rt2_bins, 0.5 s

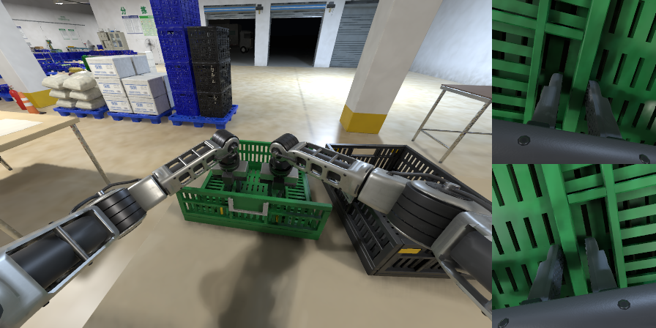R 569 -16 22, 18 4 -98, 1 -100 -3, 25. L 570 131 22, 17 -4 -98, -1 -100 4, 26. Base. Head 9 36. Camera 126 14 455, 80 13 -58, 16 -99 0

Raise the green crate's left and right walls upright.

0 127 121 154 128 128 128 195 129 135 155 128 128 128 195 128 128 128 128 128
